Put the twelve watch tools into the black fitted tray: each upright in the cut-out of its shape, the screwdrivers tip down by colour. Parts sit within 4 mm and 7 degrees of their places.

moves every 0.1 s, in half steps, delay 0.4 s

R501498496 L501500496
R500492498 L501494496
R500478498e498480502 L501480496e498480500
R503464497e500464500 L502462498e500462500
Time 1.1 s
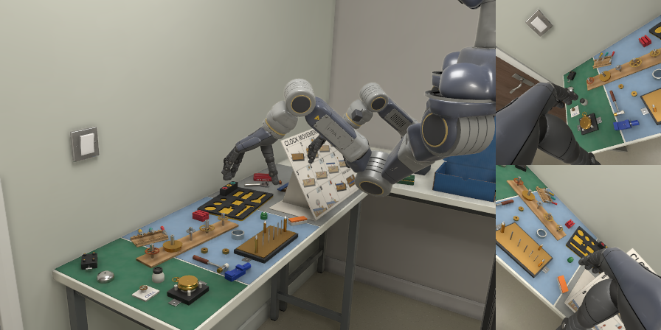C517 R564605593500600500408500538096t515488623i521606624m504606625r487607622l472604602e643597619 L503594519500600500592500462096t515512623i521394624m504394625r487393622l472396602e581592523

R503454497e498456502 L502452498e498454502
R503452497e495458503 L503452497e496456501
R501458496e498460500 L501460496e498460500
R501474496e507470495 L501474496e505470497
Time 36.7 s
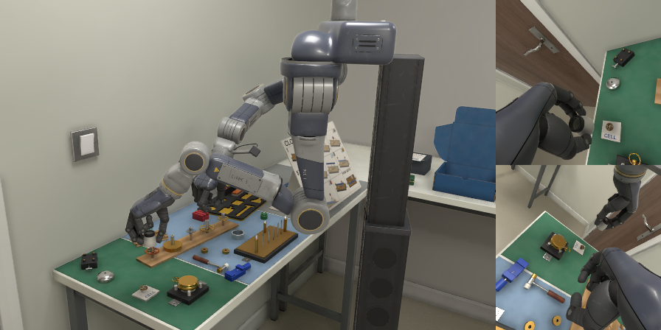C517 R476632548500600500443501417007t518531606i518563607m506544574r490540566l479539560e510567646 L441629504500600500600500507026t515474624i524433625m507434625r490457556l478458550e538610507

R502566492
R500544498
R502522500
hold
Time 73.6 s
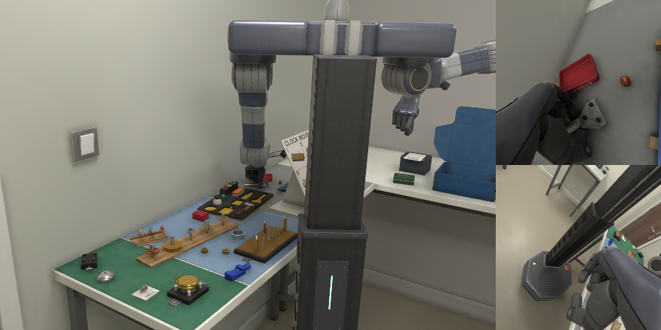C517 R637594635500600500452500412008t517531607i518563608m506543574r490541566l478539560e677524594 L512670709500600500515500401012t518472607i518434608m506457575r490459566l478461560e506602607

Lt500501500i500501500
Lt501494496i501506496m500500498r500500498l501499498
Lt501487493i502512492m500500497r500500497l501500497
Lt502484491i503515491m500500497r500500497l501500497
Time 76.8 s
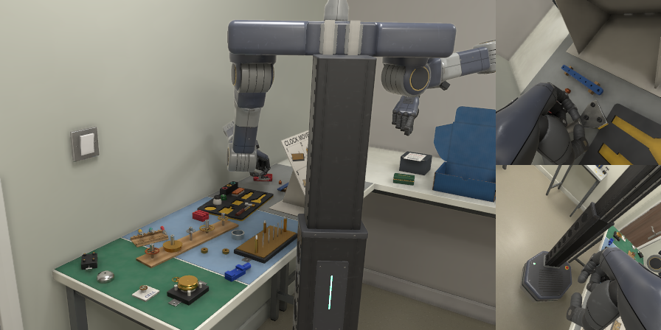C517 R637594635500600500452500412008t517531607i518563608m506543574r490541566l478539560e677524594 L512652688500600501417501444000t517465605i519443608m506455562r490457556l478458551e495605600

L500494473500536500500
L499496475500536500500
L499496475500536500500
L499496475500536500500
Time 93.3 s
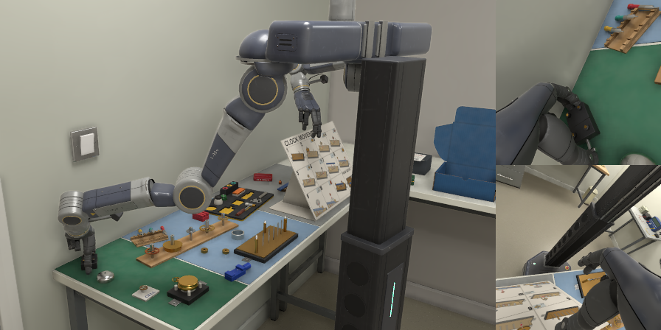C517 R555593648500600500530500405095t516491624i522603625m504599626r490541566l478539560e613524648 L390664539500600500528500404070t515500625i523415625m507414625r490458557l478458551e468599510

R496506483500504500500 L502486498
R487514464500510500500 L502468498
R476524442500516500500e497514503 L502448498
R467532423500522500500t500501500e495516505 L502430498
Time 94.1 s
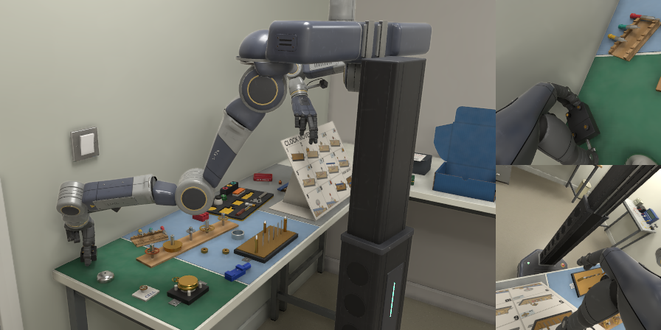C517 R551598639500600500521500402096t515490624i524603625m507604625r490541566l478539560e613526649 L390656539500600500527500404070t515500625i523415625m507414625r490458556l478458551e470600510

R456540409500518502500e460530516 L510486502500494498500
R456538411500518502500e447530517
R456538411500518500500e439528516
R454540410500518502500e428528513
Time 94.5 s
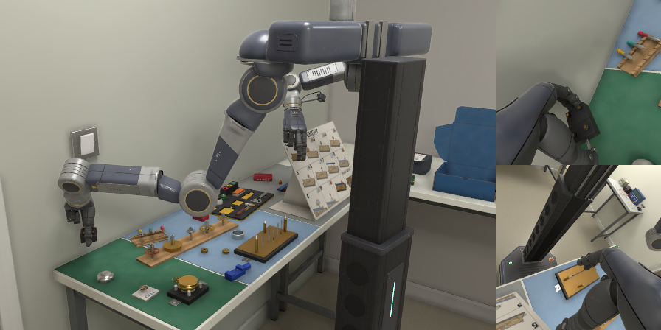C517 R540608616500600500502500400096t515491624i524603625m507604625r490541566l478539560e607532651 L392643540500600500533500406070t515500625i523415625m507414625r490458556l478458551e473602510

R454540410500516502500e420534509
R455540413500516502500e411532503
R456540411500516502500e400526497 Lt502481501m499508499r500499500
R456540411500516502500e396524490
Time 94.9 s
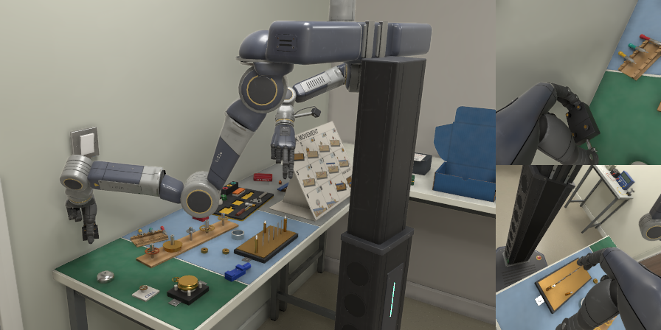C517 R530617597501600500488500401096t515491624i524603625m507604625r490541566l478539560e593538655 L392642540500600500534500406070t515500625i523415625m507414625r490458556l478458551e473602510

R455540413500518502500e390522478
R455542415502518502500e388522468
R453540412500520502500e395532457
R454540410500520502500e412550452
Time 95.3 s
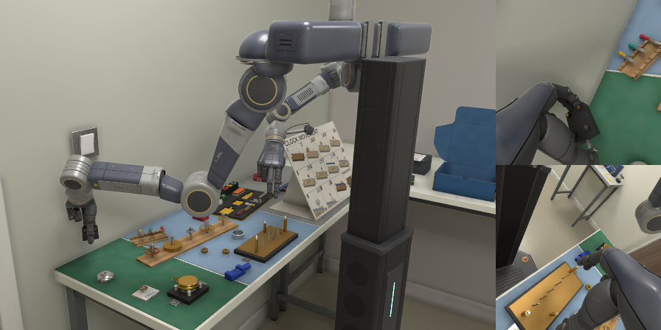C517 R521625580501600500478500402096t515491624i524603625m507604625r490541566l478539560e577543655 L392642540500600500534500406070t515500625i523415625m506414625r490457556l478458551e473602510

R455542413500522502500
R455542415500526502500
R457542415502530502500
R457546417502532502500
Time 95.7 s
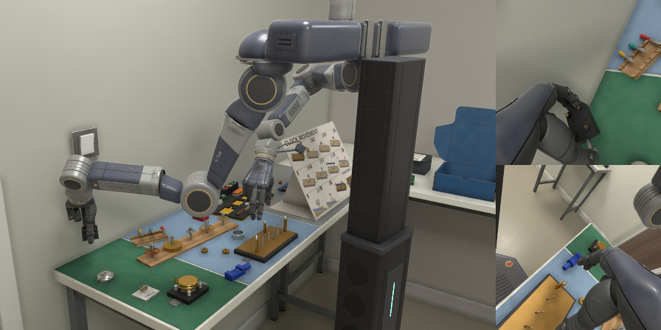C517 R510634560501600500465500407096t515491624i524603625m507604625r490541566l478539560e553548649 L392642540500600500534500406070t516500625i523415625m506414625r490457556l478458551e473602510

R461554432502530502500 Lt500481500
R470562449502524502500
R482556471502516502500e506548454
R493542492
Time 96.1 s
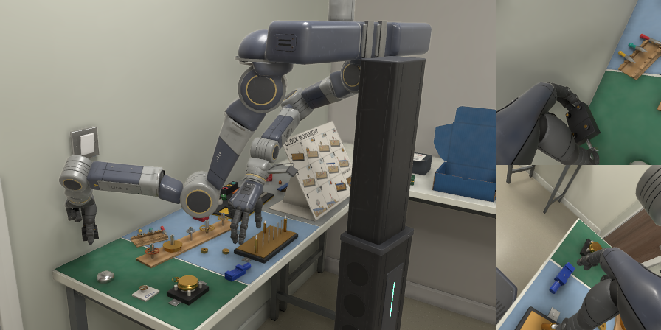C517 R501643540501600499447500415096t515491624i524603625m507604625r490541566l478539560e542569635 L392642540500600500534500406070t516500625i523415625m506414625r490457556l478458551e473602510

R498524502
R502510502500502500500
hold
hold
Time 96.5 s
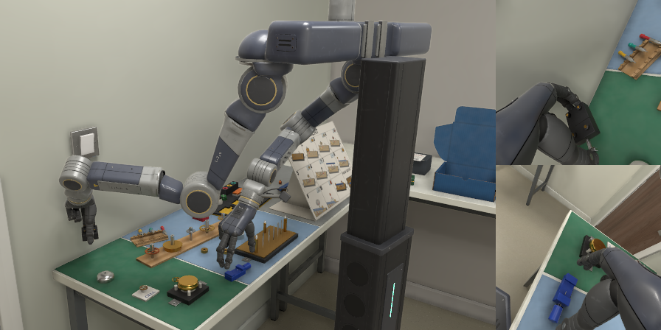C517 R495656530500600500435500424096t515491624i524603625m507604625r490541566l478539560e542586620 L392642539500600500534500406070t515500625i523414625m506414625r490457556l478458551e473602510

hold
hold
R502498502
R503500505 L503498503t499481501i500510500m500508499
hold
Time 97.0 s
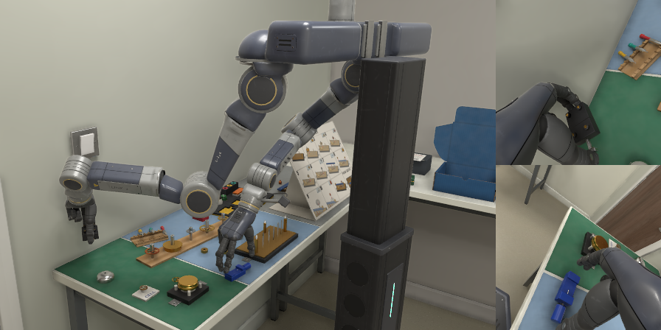C517 R495657530500600500434500425096t515491624i524603625m507604625r490541566l478539560e543587620 L392642540500600500534500406070t515500625i523414625m506414625r490457556l478458551e473602510

hold
hold
R504512499500498502500
R507526497
R507528497500498500500
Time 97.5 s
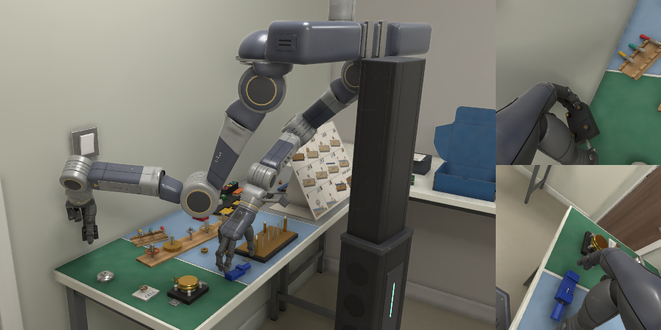C517 R495657531500600500434500425096t515491624i524603625m507604625r490541566l478539560e543587620 L392642540500600500534500406070t514500625i524415625m506414625r490457556l478458551e473602510

R504524499 L504496501
R504514501 Lt502481501
R504504501
hold
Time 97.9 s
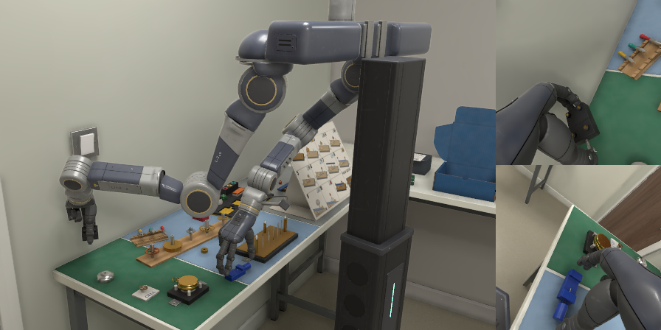C517 R495660531500600500435500424096t515491624i524603625m507604625r490541566l478539560e544588619 L392642540500600500534500406070t514500625i524415625m506414625r490457556l478458551e473602510

Rt500507501i500497500m500496500
Rt500508501i500496500m500495500
Ri500496500m500495500
Rt500504500i500495500m500495500
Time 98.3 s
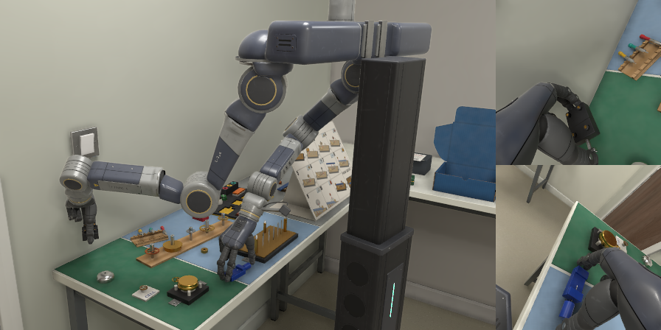C517 R496664531500600500435500424096t515491624i524603625m507604625r490541566l478539560e544589618 L392642540500600500534500406070t514500625i524415626m506414625r490457556l478458551e473602510

Rt500504500i500495500m500495500
Rt500499500i500501500m500495500
Rt500505501i500499501m500499500
Rt500513501i499495501m500496500r500500498l501500498
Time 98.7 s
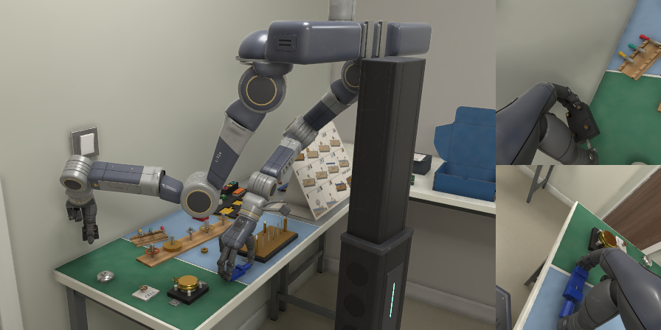C517 R495664531500600500435500424085t515498625i524599625m507598625r490541566l478539560e544589618 L392642540500600500534500406070t515500625i524415626m506414625r490457556l478458551e473602510

Rt500520501i499490501m500493500r500500497
Rm500491500r500500497l501500497
Rr500500497
Rr500500497l500500498
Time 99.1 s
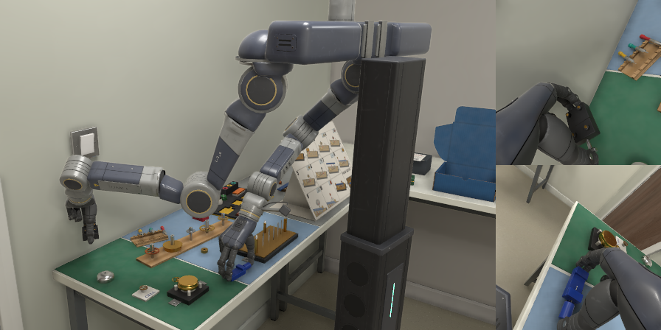C517 R495664531500600500435500424084t515498625i524597626m507597625r490541566l478539560e544589618 L392642540500600500534500406070t515500625i524415626m506414625r490457556l478458551e473602510

Rr500500497l500500498
Rr500500497l500500498
hold
R502496500r500501497l500501498
